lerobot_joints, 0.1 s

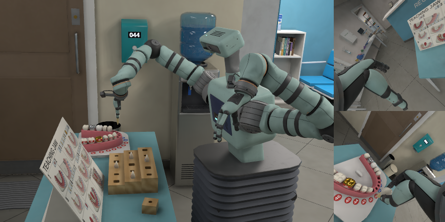R joints 129 60 -118 100 -119 120 -69, 507 -268 183, 0 1 -100, -14 -99 -1, 8, tips 13 25 104, 13 53 105, 6 38 53. L joints 122 132 -67 127 139 -123 93, 318 449 360, 0 -1 -100, -86 -50 0, 81, tips 13 10 103, 18 -89 104, 3 -90 105. Torso joints 184. Base. Camera 770 1309 736, -29 -90 -32, -96 29 3
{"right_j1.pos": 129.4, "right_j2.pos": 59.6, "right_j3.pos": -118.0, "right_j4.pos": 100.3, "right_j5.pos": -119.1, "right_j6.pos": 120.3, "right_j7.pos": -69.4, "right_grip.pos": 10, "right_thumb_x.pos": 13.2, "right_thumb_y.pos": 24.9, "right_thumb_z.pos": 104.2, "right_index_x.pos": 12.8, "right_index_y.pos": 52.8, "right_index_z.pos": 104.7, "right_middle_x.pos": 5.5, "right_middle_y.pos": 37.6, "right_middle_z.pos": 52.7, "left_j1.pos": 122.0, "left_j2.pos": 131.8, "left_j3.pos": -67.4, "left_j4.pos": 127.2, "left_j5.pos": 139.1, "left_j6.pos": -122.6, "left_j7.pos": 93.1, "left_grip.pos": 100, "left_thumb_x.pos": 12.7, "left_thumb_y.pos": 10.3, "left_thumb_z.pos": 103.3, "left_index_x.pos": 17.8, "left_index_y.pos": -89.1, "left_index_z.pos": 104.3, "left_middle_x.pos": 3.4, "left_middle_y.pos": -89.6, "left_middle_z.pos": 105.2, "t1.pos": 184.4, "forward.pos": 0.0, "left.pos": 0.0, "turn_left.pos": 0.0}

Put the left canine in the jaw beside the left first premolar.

{"right_j1.pos": 126.6, "right_j2.pos": 63.5, "right_j3.pos": -122.1, "right_j4.pos": 92.9, "right_j5.pos": -117.6, "right_j6.pos": 123.8, "right_j7.pos": -66.6, "right_grip.pos": 0, "right_thumb_x.pos": 14.1, "right_thumb_y.pos": 37.4, "right_thumb_z.pos": 100.9, "right_index_x.pos": 14.6, "right_index_y.pos": 41.1, "right_index_z.pos": 101.0, "right_middle_x.pos": 5.5, "right_middle_y.pos": 37.7, "right_middle_z.pos": 52.7, "left_j1.pos": 121.9, "left_j2.pos": 131.8, "left_j3.pos": -67.4, "left_j4.pos": 127.2, "left_j5.pos": 139.1, "left_j6.pos": -122.6, "left_j7.pos": 93.1, "left_grip.pos": 100, "left_thumb_x.pos": 12.7, "left_thumb_y.pos": 10.3, "left_thumb_z.pos": 103.3, "left_index_x.pos": 17.8, "left_index_y.pos": -89.1, "left_index_z.pos": 104.3, "left_middle_x.pos": 3.4, "left_middle_y.pos": -89.6, "left_middle_z.pos": 105.2, "t1.pos": 184.4, "forward.pos": 0.0, "left.pos": 0.0, "turn_left.pos": 0.0}
